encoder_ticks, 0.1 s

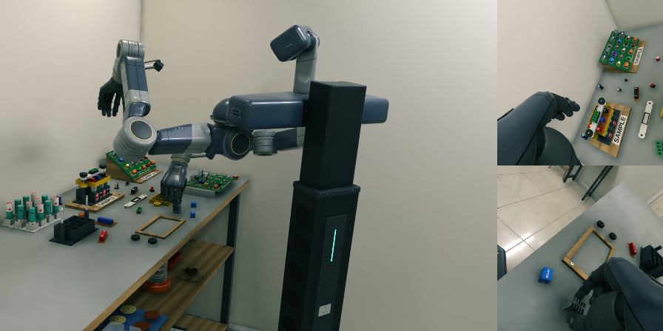R joints -22 73 -75 50 102 -77 -71, 344 236 26, 0 0 -100, -74 68 0, 7, tips 15 31 125, 15 64 125, 7 43 74, -10 40 66, -21 39 60. L joints 90 96 -46 95 96 -97 9, 394 429 329, 0 0 -100, -100 0 0, 96, tips 15 12 123, 21 -106 124, 4 -106 125, -13 -107 122, -28 -104 102. Torso joints 516. Base. Camera -1182 1041 650, 79 -56 -26, -56 -82 9
1794,2878,1199,2622,3206,1174,1238,7,15,31,125,15,64,125,7,43,74,-10,40,66,-21,39,60,3071,3145,1530,3127,3137,947,2155,96,15,12,123,21,-106,124,4,-106,125,-13,-107,122,-28,-104,102,516,0,0,2048

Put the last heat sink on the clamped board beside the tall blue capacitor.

1795,2878,1199,2620,3206,1173,1237,1,15,36,125,16,59,125,7,43,75,-10,40,66,-21,39,60,3071,3145,1530,3127,3136,947,2155,96,15,12,123,21,-106,124,4,-106,125,-13,-107,122,-28,-104,102,516,0,0,2048
